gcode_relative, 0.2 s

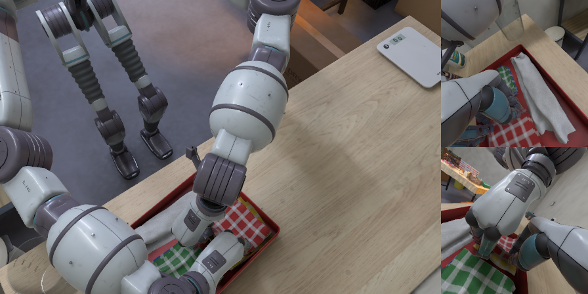R 892 -78 899, -5 34 -94, -13 93 35, 0, tips 22 47 154, 28 65 155, 6 61 154. L 803 -94 897, -4 34 -94, -13 93 34, 0, tips 21 -46 154, 30 -63 155, 5 -60 153. Base. Camera 1067 -233 1790, -41 29 -87, 58 81 0

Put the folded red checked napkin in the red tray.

T1 G91 G1 X0.0 Y0.0 Z0.0 A0.0 B0.0 C0.0 S0.6
T1 M100 (thumb) -1.6 -20.4 9.1
T1 M100 (index) 0.5 18.4 7.1
T1 M100 (middle) -0.6 12.7 3.5
T2 M100 (thumb) -2.0 19.7 9.2
T2 M100 (index) 1.1 -18.3 7.2
T2 M100 (middle) -0.6 -12.1 4.1
